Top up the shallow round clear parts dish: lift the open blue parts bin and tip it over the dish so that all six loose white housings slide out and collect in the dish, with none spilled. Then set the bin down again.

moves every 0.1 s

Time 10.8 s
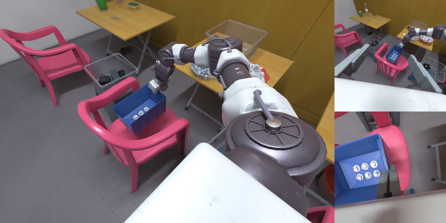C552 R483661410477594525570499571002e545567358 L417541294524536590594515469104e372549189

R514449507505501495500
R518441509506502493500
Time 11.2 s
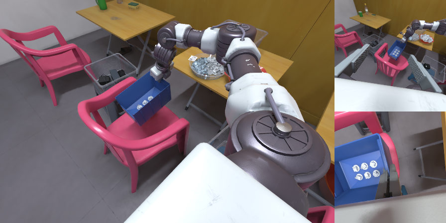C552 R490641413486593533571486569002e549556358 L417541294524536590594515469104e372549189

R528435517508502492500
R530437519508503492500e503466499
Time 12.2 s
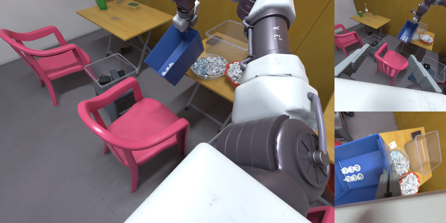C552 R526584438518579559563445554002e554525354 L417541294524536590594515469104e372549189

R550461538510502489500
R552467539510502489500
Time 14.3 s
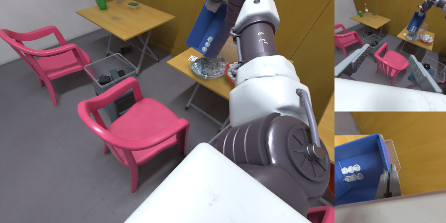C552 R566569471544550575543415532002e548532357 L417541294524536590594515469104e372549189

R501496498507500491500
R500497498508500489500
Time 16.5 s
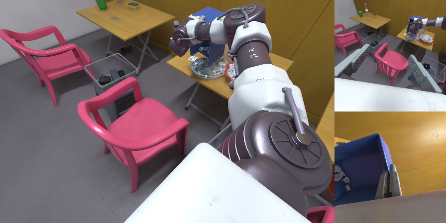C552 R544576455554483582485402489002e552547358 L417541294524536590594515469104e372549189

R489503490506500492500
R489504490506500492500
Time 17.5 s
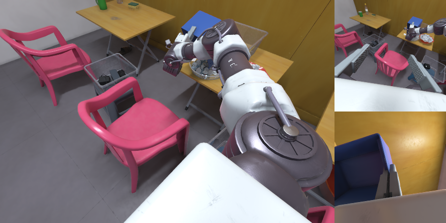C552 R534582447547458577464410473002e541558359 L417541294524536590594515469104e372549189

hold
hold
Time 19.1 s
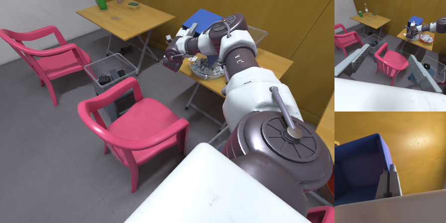C552 R535579448549464579468408477002e545554359 L417541294524536590594515469104e372549189

R505473498491499513500
R502474496489499515500
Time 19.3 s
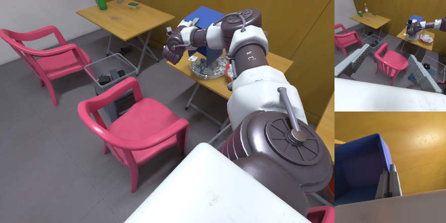C552 R537573448552478582480403486002e551550358 L417541294524536590594515469104e372549189

R500478495490498515500
R497483494491498513500
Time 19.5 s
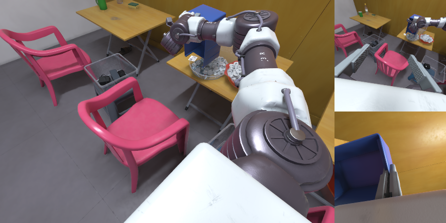C552 R537569447553490584491401494002e558550357 L417541294524536590594515469104e372549189

R495488493492498511500
R493489493492499511500
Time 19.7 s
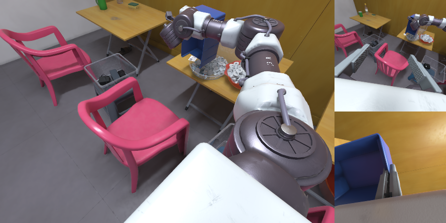C552 R536568446552498585497400499002e562553355 L417541294524536590594515469104e372549189

R493492492493499511500
R493493491493499511500e503528496
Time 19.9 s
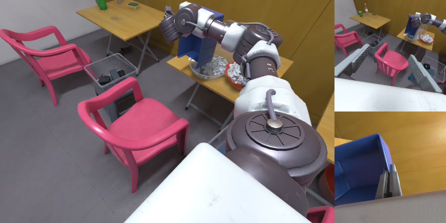C552 R534567445551509585506400507002e563558355 L417541294524536590594515469104e372549189

R493495490493499511500e500530495
R491498489492499512500e492534496
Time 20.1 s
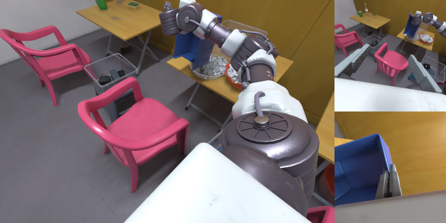C552 R533567443550519585514402513002e563565354 L417541294524536590594515469104e372549189

R488504488490498514500e484539496
R486510486489498515500e475541496
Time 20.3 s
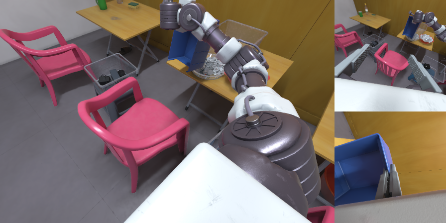C552 R530569441546530583524405522002e560573353 L417541294524536590594515469104e372549189

R483520484487499517500e465543493
R479530482485499519500e458542492
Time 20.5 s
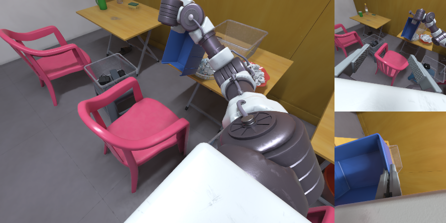C552 R526574438541544580534411531002e554582352 L417541294524536590594515469104e372549189

R475541480484499520500e455542488
R472550479483499520500e456539485
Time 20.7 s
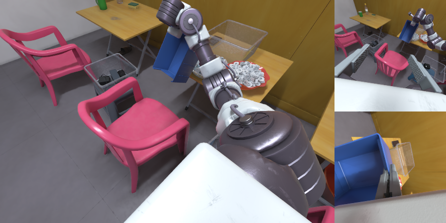C552 R521583435533558574546421542002e545591350 L417541294524536590594515469104e372549189

R470558479483498519500e460537481
R469564479484498519500e464534478
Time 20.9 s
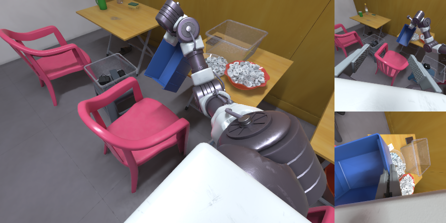C552 R515595431523571567555434551002e537598346 L417541294524536590594515469104e372549189

R470567479485499517500e470532476
R471566479485499515500e474528476
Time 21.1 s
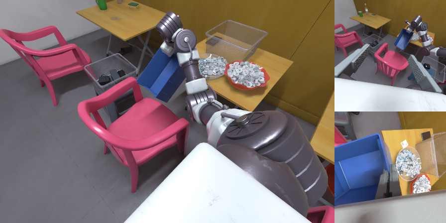C552 R510609427514579560561446557002e531605341 L417541294524536590594515469104e372549189

R471566480486499514500
R472566481487499513500
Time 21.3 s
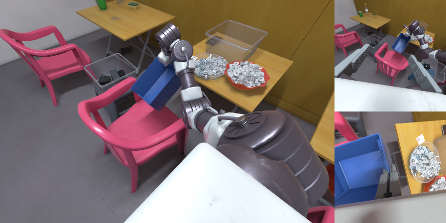C552 R504623423506585552565457563002e526610336 L417541294524536590594515469104e372549189

R473566482488499512500
R475566482488498512500
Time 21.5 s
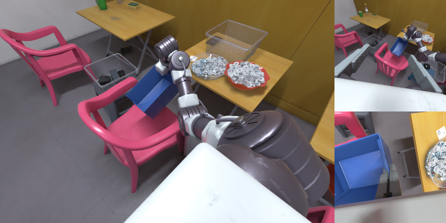C552 R500633421500588547567465565002e523615332 L417541294524536590594515469104e372549189

R475565483489499512500
R476565483490499511500
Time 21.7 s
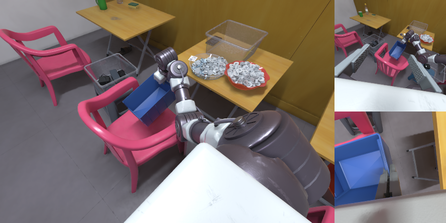C552 R494650417491592539570478568002e521618328 L417541294524536590594515469104e372549189

R478562485490499510500
R481559486491498509500
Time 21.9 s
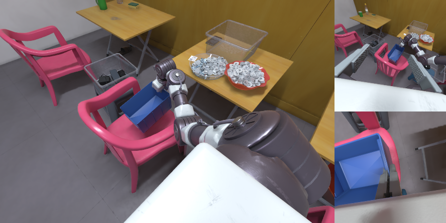C552 R490663414485593533570487570002e520620325 L417541294524536590594515469104e372549189

R483553488492499508500
R486548490493499507500
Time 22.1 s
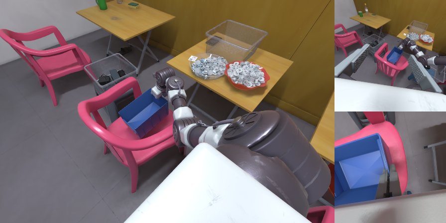C552 R487671412481594529570492571002e519621324 L417541294524536590594515469104e372549189

R489540493494499506500
R492534494495499505500
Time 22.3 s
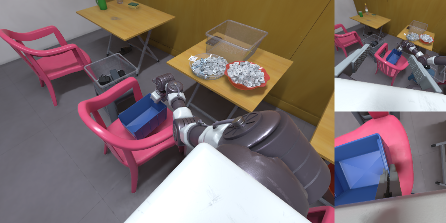C552 R484682411477594525570499571002e519620324 L417541294524536590594515469104e372549189

R494526495
R495519495
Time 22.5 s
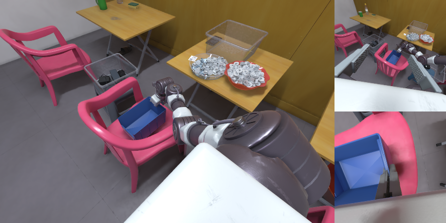C552 R483688410476594524570500571002e519619325 L417541294524536590594515469104e372549189

R497513496
R499508497
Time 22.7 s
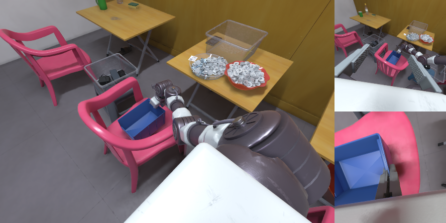C552 R482690409476594524570500571002e519619325 L417541294524536590594515469104e372549189

R500503499
R500502500499500502540
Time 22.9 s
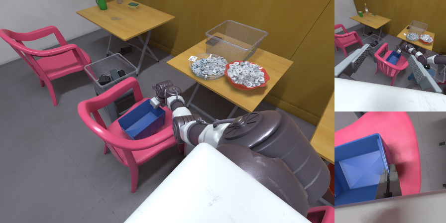C552 R482691409475594522570502572002e519619326 L417541294524536590594515469104e372549189

hold
hold
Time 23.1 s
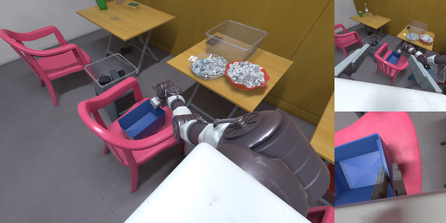C552 R482692409474594522570503571018e519618327 L417541294524536590594515469104e372549189

R500499499
hold
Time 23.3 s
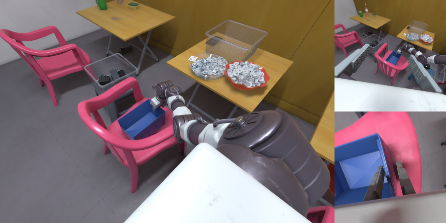C552 R482692409474594522570503571036e519618327 L417541294524536590594515469104e372549189

hold
hold
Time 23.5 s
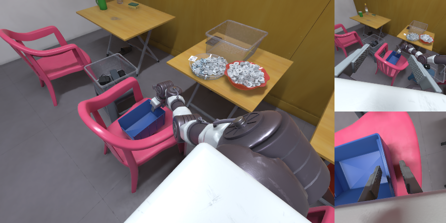C552 R482692409474594522570503571046e519618326 L417541294524536590594515469104e372549189

hold
hold
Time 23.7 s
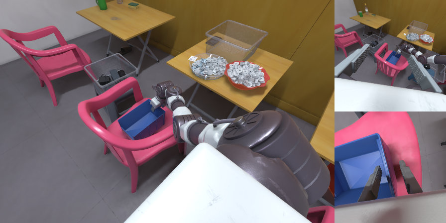C552 R482692409474594522570503571046e519618326 L417541294524536590594515469104e372549189

hold
hold
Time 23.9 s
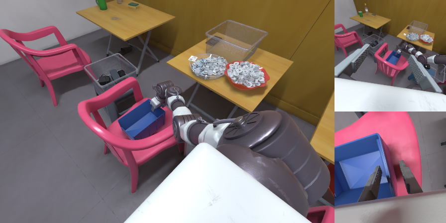C552 R482692409474594522570503571046e519618326 L417541294524536590594515469104e372549189

hold
R500500500
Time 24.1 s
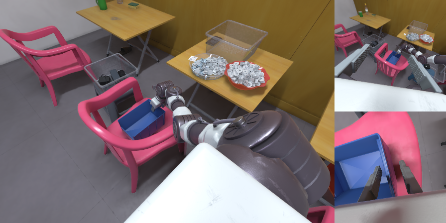C552 R482692409474594522570503571046e519618326 L417541294524536590594515469104e372549189

hold
hold
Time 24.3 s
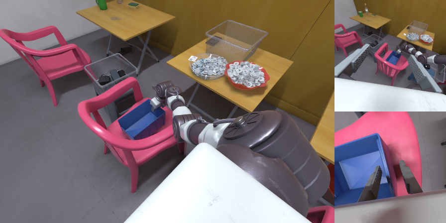C552 R482692409474594522570503571046e519618327 L417541294524536590594515469104e372549189

hold
hold
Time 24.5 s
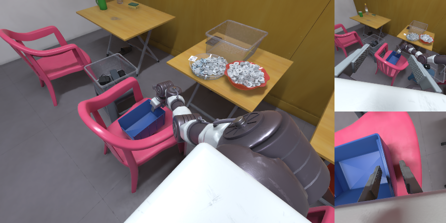C552 R482692409474594522570503571046e519618327 L417541294524536590594515469104e372549189

hold
R502494499
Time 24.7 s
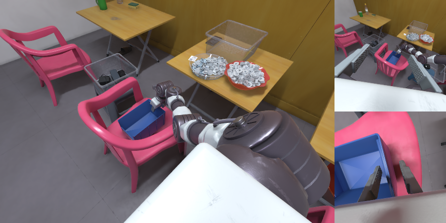C552 R482692409474594522570503571046e519618327 L417541294524536590594515469104e372549189

R503488497
R506478494
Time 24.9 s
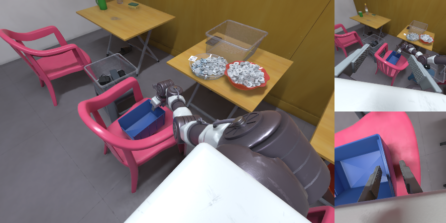C552 R483690409474594522570503572046e519619326 L417541294524536590594515469104e372549189

R508470492
R511462491
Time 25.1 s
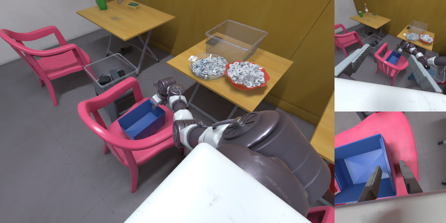C552 R485683407474594522570503571046e519621323 L417541294524536590594515469104e372549189

R511459490
R510466491
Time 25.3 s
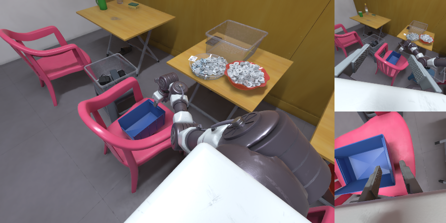C552 R487675405474594522570503571046e517623320 L417541294524536590594515469104e372549189

R507477494
R504488497
